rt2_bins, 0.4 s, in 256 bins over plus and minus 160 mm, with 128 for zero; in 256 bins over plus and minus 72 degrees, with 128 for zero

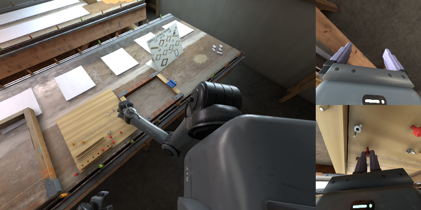R 472 -406 831, 33 -8 -94, 25 97 0, 14. L 463 128 783, 0 0 -100, 0 100 0, 94. Base. Head -83 60. Camera 168 -66 1653, 6 -49 -87, -99 -12 0

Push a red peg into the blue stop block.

0 92 87 161 133 134 99 236 128 128 128 128 128 128 0 128 128 128 128 128
